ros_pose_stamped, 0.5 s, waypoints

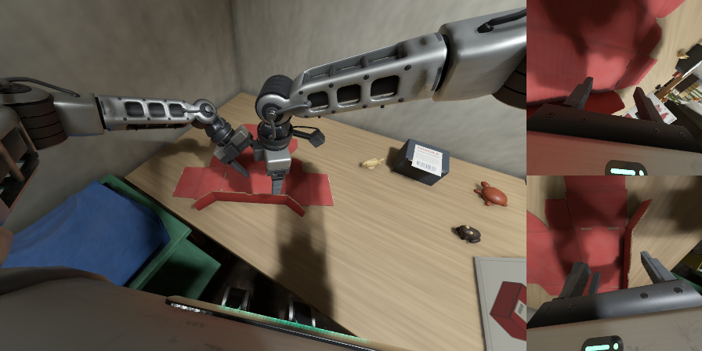R 400 41 119, 6 0 -100, -95 -31 -6, 90. L 461 100 67, -9 -67 -74, 30 -72 62, 73. Base. Head 10 52. Camera 114 14 479, 61 11 -79, 18 -98 0
right_pose: {position: {x: 0.4001, y: 0.0408, z: 0.1190}, orientation: {x: -0.809, y: 0.587, z: -0.024, w: 0.018}}
right_gripper: {position: 0.0900}
left_pose: {position: {x: 0.4614, y: 0.1001, z: 0.0667}, orientation: {x: 0.924, y: 0.125, z: -0.097, w: 0.349}}
left_gripper: {position: 0.0728}
base: {forward: 0.0000, left: 0.0000, turn_left: 0.000}
head: {pan: 0.180, tilt: 0.906}

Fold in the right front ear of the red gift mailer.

right_pose: {position: {x: 0.3778, y: 0.0094, z: 0.1159}, orientation: {x: -0.906, y: 0.423, z: -0.032, w: 0.014}}
left_pose: {position: {x: 0.4517, y: 0.1373, z: 0.0611}, orientation: {x: 0.963, y: 0.105, z: -0.064, w: 0.240}}
left_gripper: {position: 0.0898}
base: {forward: 0.0001, left: 0.0000, turn_left: 0.000}
